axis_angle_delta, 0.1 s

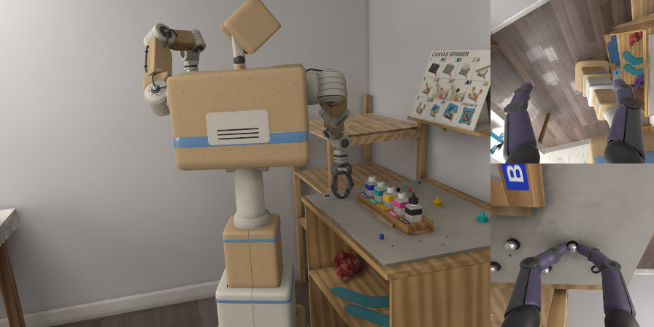R 484 -333 28, 0 0 -100, -35 94 0, 15, tips 0 -16 146, 0 15 147. L 455 281 451, 0 0 -100, 0 -100 0, 126, tips 0 75 146, 0 -74 147. Base. Camera -1441 -237 679, 96 16 -24, 15 -99 -8

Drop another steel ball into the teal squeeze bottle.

right position: -0.1 0.0 0.0; gripper: 0.0; thumb: 0.0 0.3 0.0; index: 0.0 -0.5 0.0
left position: 0.0 0.0 0.0
base: 0.0 0.0 0.0
